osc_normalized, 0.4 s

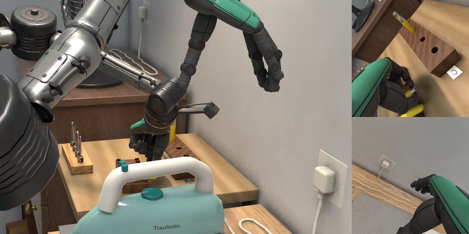R 597 -156 1140, 0 0 -100, 100 0 0, 96, tips 15 -12 123, 21 106 124, 4 106 125, -13 107 122, -28 104 102. L 578 261 837, -12 0 -99, -1 -100 0, 10, tips 15 -29 124, 16 -65 125, 6 -43 74, -10 -40 66, -21 -39 60. Base. Camera 369 -830 1311, 22 93 -30, 97 -22 4

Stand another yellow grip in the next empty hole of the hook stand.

[0.000, 0.000, 0.000, 0.000, 0.000, 0.000, -1.00, 0.000, 0.000, 0.000, 0.000, 0.000, 0.000, 0.000, 0.000, 0.000, 0.000, 0.000, 0.000, 0.000, 0.000, 0.000, 0.000, 0.001, -0.011, 0.000, 0.000, 0.000, 0.87, -0.001, -0.020, 0.000, 0.001, 0.024, 0.000, 0.000, 0.000, 0.000, 0.000, 0.000, 0.000, 0.000, 0.000, 0.000, 0.000, 0.000, 0.000]
